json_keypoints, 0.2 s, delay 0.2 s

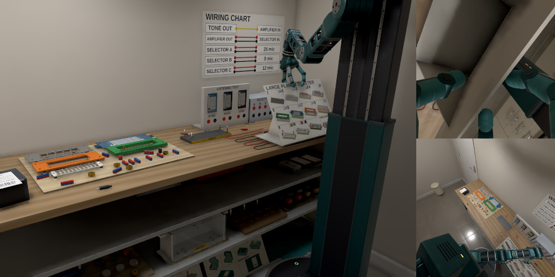R -239 -407 261, 5 45 -89, 11 89 45, 52, tips 0 -35 152, 30 17 152, -29 17 152. Base. Camera 1260 595 503, -64 -71 -29, -74 67 2
{"arm": {"points": [-244.9, -460.7, 368.0, -243.0, -439.1, 244.6, -235.3, -375.3, 276.8], "thumb": [0.0, -34.6, 152.2], "index": [29.8, 17.2, 152.2], "middle": [-29.2, 16.9, 152.0]}, "base": [0.0, 0.0, 0.000]}

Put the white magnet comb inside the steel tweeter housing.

{"arm": {"points": [-245.2, -463.4, 373.4, -243.7, -444.9, 248.4, -235.2, -374.8, 283.9], "thumb": [0.0, -37.7, 151.8], "index": [32.6, 19.3, 152.1], "middle": [-33.2, 19.1, 151.9]}}
